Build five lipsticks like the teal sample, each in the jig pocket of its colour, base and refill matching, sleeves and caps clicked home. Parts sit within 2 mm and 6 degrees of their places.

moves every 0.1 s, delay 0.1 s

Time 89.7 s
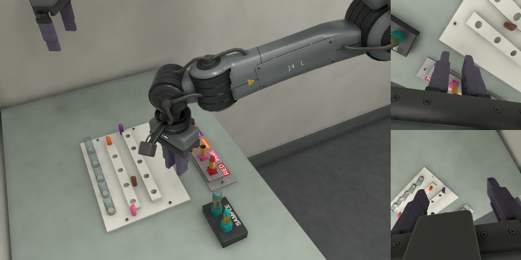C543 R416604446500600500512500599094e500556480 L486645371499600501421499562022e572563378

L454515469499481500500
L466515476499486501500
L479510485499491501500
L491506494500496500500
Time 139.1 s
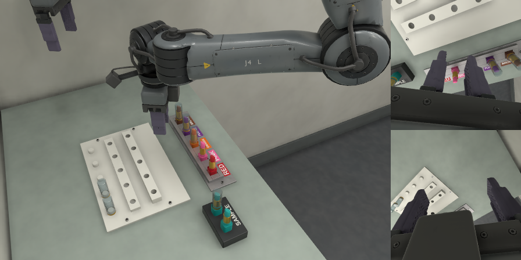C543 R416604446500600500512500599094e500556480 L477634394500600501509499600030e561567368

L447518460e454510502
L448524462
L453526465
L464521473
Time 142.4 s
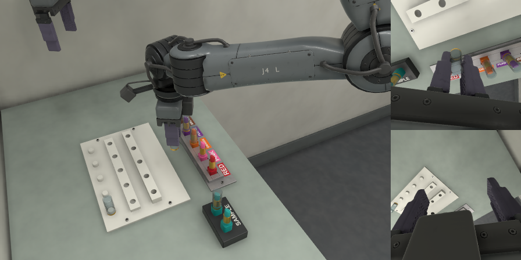C543 R416604446500600500512500599094e500556480 L490639392500600500509500600019e566564358

L535503516
L522505510
L510504506
hold
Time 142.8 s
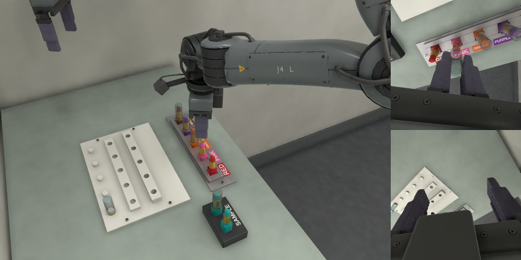C543 R416604446500600500512500599094e500556480 L504640398500600500509500600019e565557340

hold
hold
hold
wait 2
L499500499
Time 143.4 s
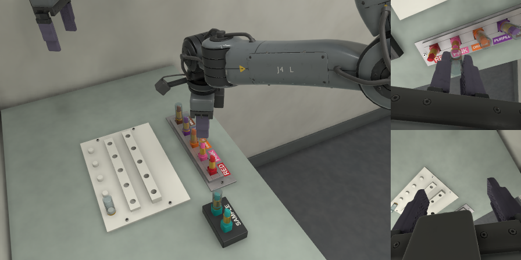C543 R416604446500600500512500599094e500556480 L504640398500600500509500600019e565557339

hold
L500500500
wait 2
L500501500
L501502500
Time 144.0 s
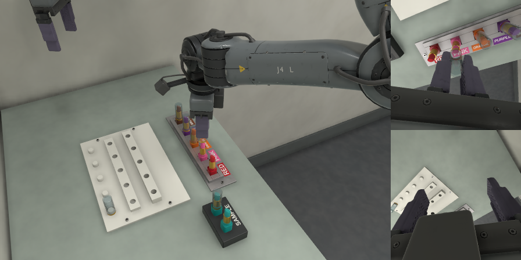C543 R416604446500600500512500599094e500556480 L504640398500600500509500600019e565557339

L501503500
L500505500
L499510500
L500514500
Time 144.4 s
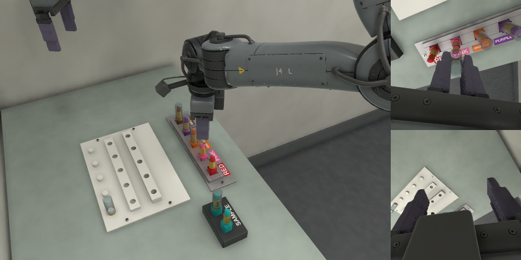C543 R416604446500600500512500599094e500556480 L504642398500600500509500600019e564557339

L501515500
L500514500
L500514500
L500515500
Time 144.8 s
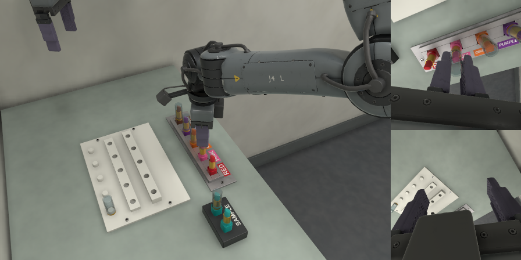C543 R416604446500600500512500599094e500556480 L504648398500600500509500600019e560558337

L500514500
L500512500e497502502
L499510499
L500511499
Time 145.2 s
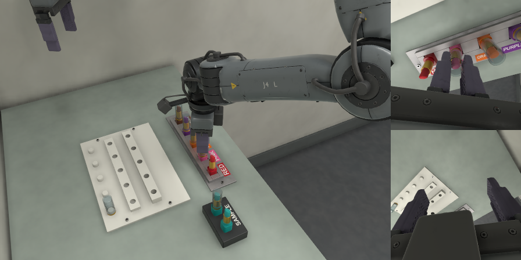C543 R416604446500600500512500599094e500556480 L504654398500600500509500600019e557559338

L500512499
hold
hold
L500506499500500500511
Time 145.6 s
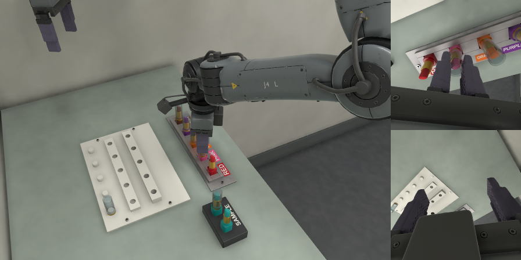C543 R417604446500600500512500599094e500556480 L504654398500600500509500600019e557559338

L500501499
L500500499
hold
hold
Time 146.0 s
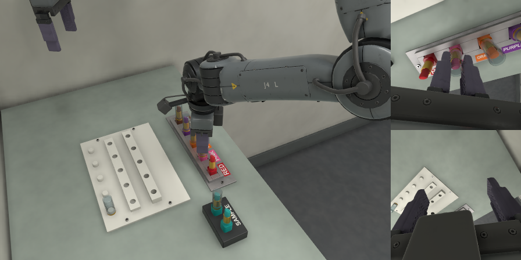C543 R416604446500600500512500599094e500556480 L504654398500600500509500600023e558559337

hold
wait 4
L500500501
hold
hold
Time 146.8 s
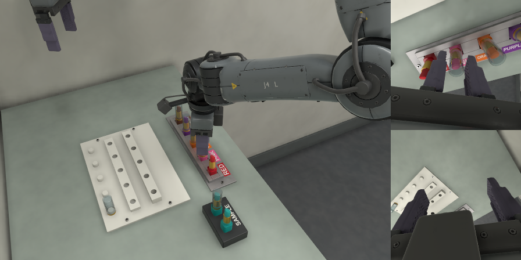C543 R416604446500600500512500599094e500556480 L504654398500600500509500600030e557559337

hold
L500487500
L499473500
L493460496e528496515
L483454489e540501540
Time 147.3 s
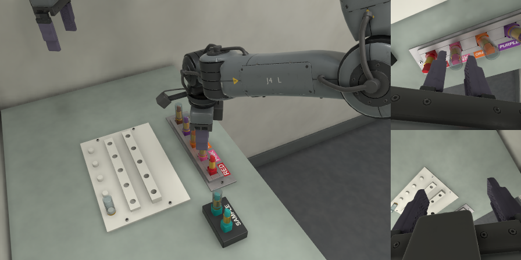C543 R416604446500600500512500599094e500556480 L504648398500600500509500600030e560558337

L469468477
L456487466
L449497461
L447502460
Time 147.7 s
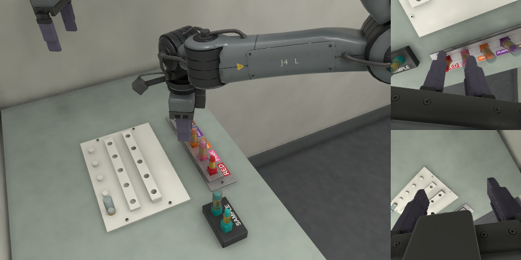C543 R417604446500600500512500599094e500556480 L491634388500600501509499600030e572562363

L447510460
L447517461
L449523462
L453526465
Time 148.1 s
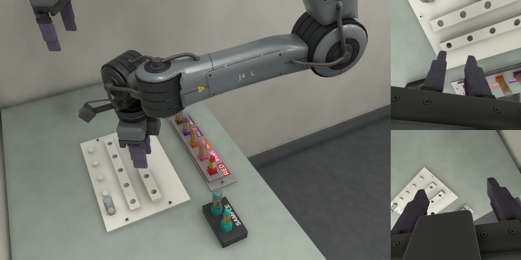C543 R416604446500600500512500599094e500556480 L468638371500600501509499600030e552570376

L465521473
L477514483
L490507493
L497502498500499501500
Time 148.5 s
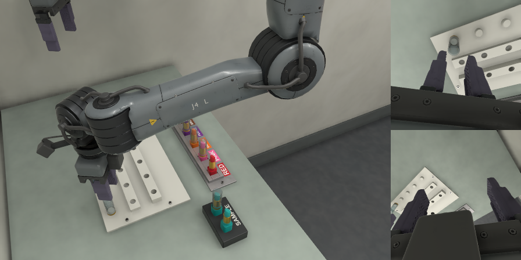C543 R416604446500600500512500599094e500556480 L452647360501600500509500600030e535572365

hold
hold
L500512500
L500523500
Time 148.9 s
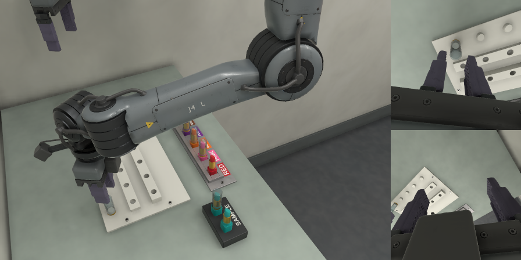C543 R416604446500600500512500599094e500556480 L451648359500600500508500600030e534572364

L500524500
L499519500500500500470
L500512500
L500506500
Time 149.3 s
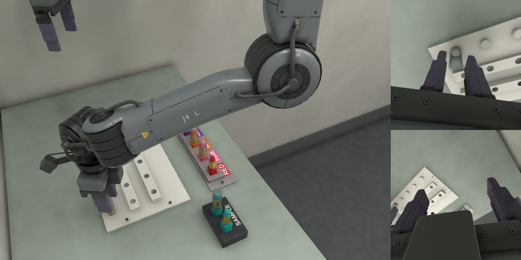C543 R416604446500600500512500599094e500556480 L451657359500600500508500600030e532570358

hold
Le499499495
hold
hold
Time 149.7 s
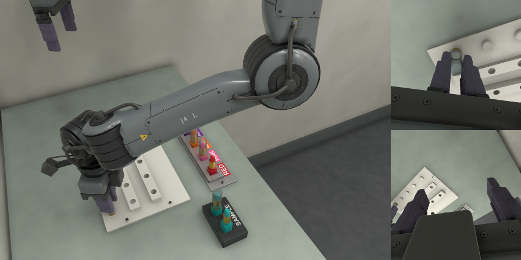C543 R416604446500600500512500599094e500556480 L451659359500600500508500600019e531570357

hold
hold
L500489501
L501474502
L508460505
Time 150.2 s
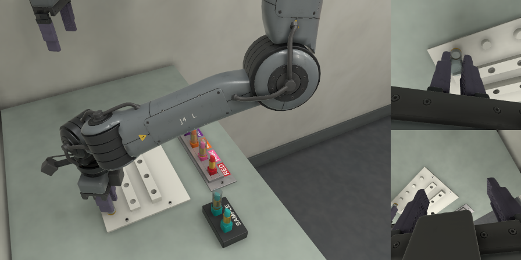C543 R416604446500600500512500599094e500556480 L451657359500600500508500600019e532570357

L518454509e521505544
L535467516e533502542
L550486523e547496525
L557496525e556490505
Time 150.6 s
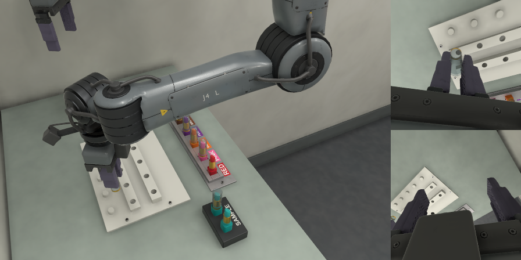C543 R416604446500600500512500599094e500556480 L459640364499600501508500600019e542572372

L559499527e559483489
L558500528e557477471
L557501527e549472454
L556501527e536468441
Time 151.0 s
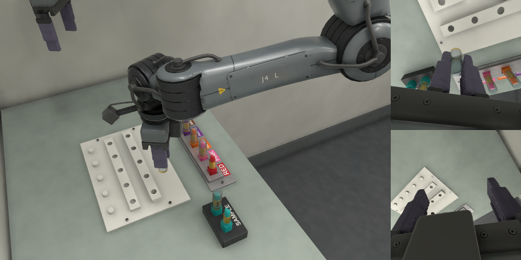C543 R416604446500600500512500599094e500556480 L484639375500600500508500600019e567564366

L552501526e519468436
L539503519e503476447
L525505511e494486466
L511504506e496494485
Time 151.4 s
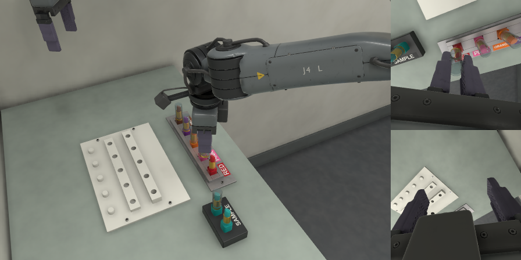C543 R417604446500600500512500599094e500556480 L506639385500600500508500600019e575551340

Le499498497
hold
hold
hold
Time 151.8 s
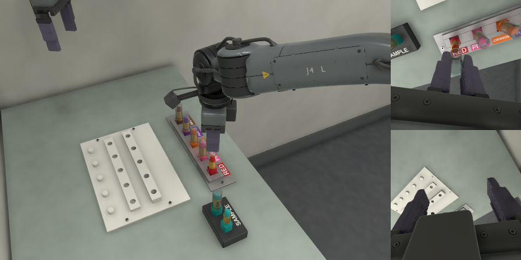C543 R416604446500600500512500599094e500556480 L509640387500600500508500600019e574550336

hold
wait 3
L500503499
L500506499
L500510499
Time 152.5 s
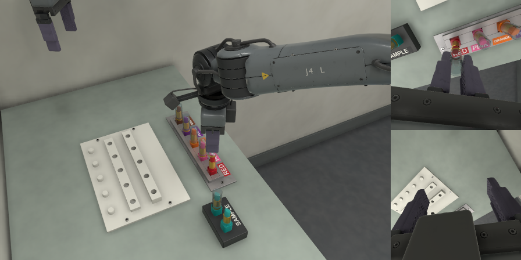C543 R416604446500600500512500599094e500556480 L509641386500600500508500600019e574550336

L500514499
L500515500
L500514500
L501516500
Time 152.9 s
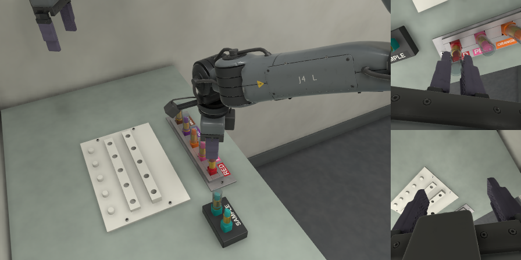C543 R416604446500600500512500599094e500556480 L509646386500600500509500600019e570551334

L501523500
L502528500e490507499
L505529500e489507499
L501512499
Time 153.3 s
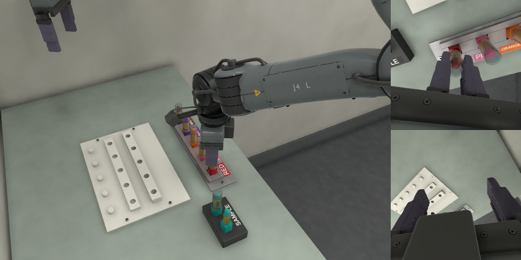C543 R417604446500600500512500599094e500556480 L509654387500600501508499600020e568553335

L501509499500500499500
L501510499
hold
hold
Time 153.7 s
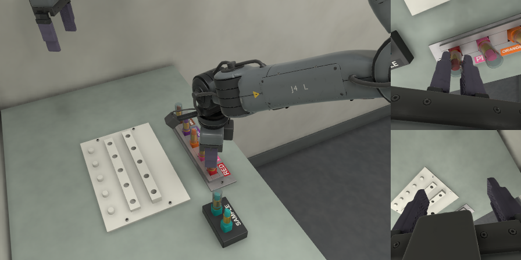C543 R416604446500600500512500599094e500556480 L508654386499600501508499600019e567553335

L503505500499500499510
L503501500499500499507
L503500499
hold
hold
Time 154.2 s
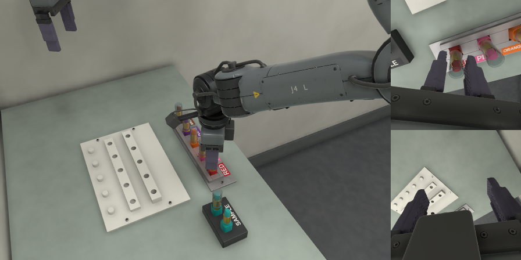C543 R417604446500600500512500599094e500556480 L509654386500600500508500600029e567553334

hold
hold
hold
L499488500
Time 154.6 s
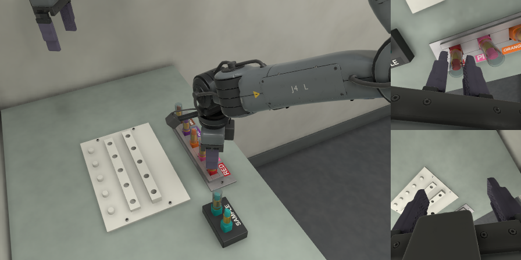C543 R416604446500600500512500599094e500556480 L509654386500600500508500600026e567553334

L497475500
L493461498501500500500e524496517
L488451496
L486454494
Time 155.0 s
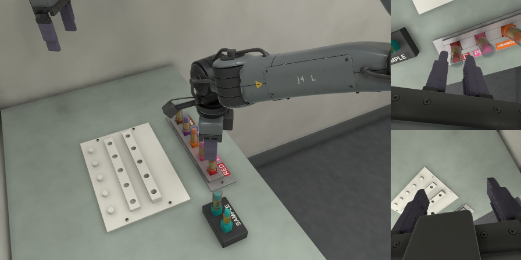C543 R416604446500600500512500599094e500556480 L507643386500600501508499600026e573551337

L485464492
L485471492e511510591
L487478493e500505571
L489488495e494503540
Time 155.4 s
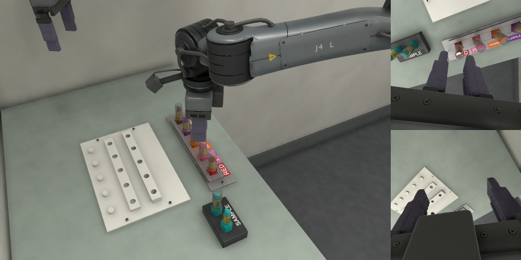C543 R416604446500600500512500599094e500556480 L501626382500600501508499600026e584555372

L492496496e494504515
hold
hold
hold
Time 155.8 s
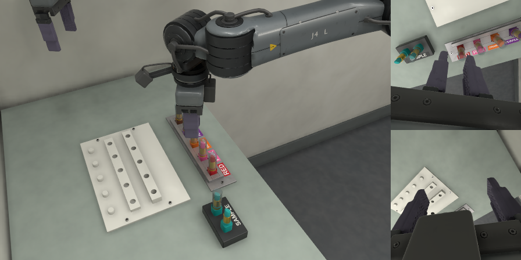C543 R416604446500600500512500599094e500556480 L498623381500600501508499600026e582556384

L499500500
hold
hold
hold
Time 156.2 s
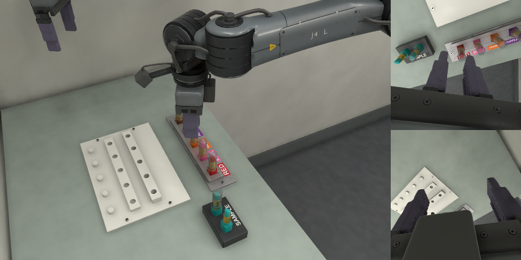C543 R416604446500600500512500599094e500556480 L498623381500600501508499600026e582556384

hold
hold
hold
hold
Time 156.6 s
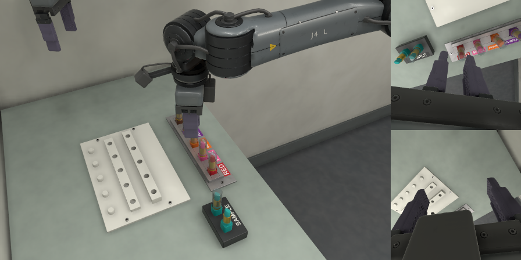C543 R416604446500600500512500599094e500556480 L498623381500600501508499600026e582556384

hold
hold
hold
hold
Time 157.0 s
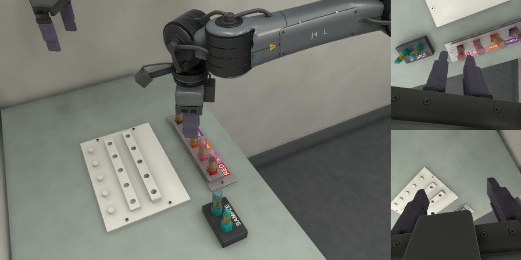C543 R416604446500600500512500599094e500556480 L498623381500600501508499600026e582556384

done
